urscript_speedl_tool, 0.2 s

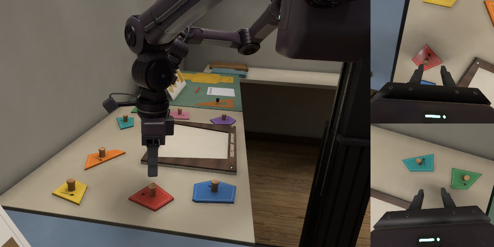R -108 294 1124, -42 90 -10, -24 0 97, 44. L -59 311 587, 1 100 0, -15 0 99, 44. Base. Camera 384, 2 33 94, 100 -5 0

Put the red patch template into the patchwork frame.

speedl(in_tool([0.143, -0.066, 0.122, 0.10, -0.34, -0.21]), a=5) # right
rq_move(153) # right
speedl(in_tool([0.003, -0.078, 0.053, 0.00, 0.00, 0.00]), a=5) # left
rq_move(154) # left
set_base([0.000, 0.000, 0.00])
